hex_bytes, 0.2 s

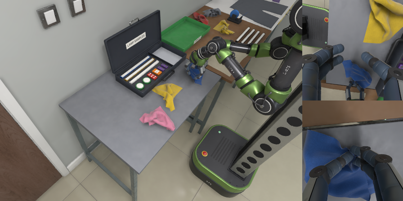R 407 940 1094, 6 100 -4, 78 -7 -62, 0, tips 0 -7 145, 12 4 147, -12 4 148. L 288 784 854, -1 100 0, -84 0 54, 31, tips 0 24 146, 12 -24 147, -12 -24 147. Base. Camera 1761, 4 77 63, 100 -5 0

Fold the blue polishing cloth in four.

82C81C78383F7EE800FFE80080080080080080080080080076C7E988D8038037B5BE7800800800800800800800800800800800800
